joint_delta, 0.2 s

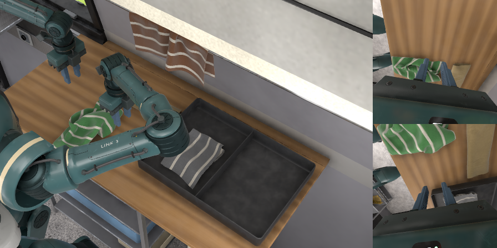R joints 110 43 -108 116 101 -80 -19, 397 -153 145, 0 0 -100, 100 -2 0, 33. L joints 114 27 -117 104 108 -71 -25, 436 93 134, 0 0 -100, 100 -7 0, 30. Torso joints 380. Base. Camera -254 -878 1290, 50 38 -78, 60 -80 0

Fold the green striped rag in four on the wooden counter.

R505533495527494497490500 L462432494426498521501500 B500500500
